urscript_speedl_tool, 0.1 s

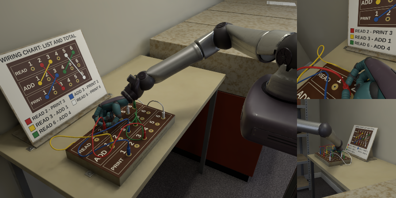R -162 547 690, -17 65 -74, -98 -2 21, 1, tips 18 36 106, 19 58 108, 7 45 63, -10 43 56, -22 42 51. Base. Camera 612, 0 52 85, 100 0 0

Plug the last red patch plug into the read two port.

speedl(in_tool([-0.014, 0.001, 0.000, 0.00, 0.00, 0.00]), a=5)
rq_move(255)
set_thumb([0.001, 0.001, -0.010])
set_index([0.002, 0.000, -0.010])
set_middle([0.000, 0.000, 0.000])
set_ring([0.000, 0.000, 0.000])
set_little([0.000, 0.000, 0.000])
set_base([0.000, 0.000, 0.00])
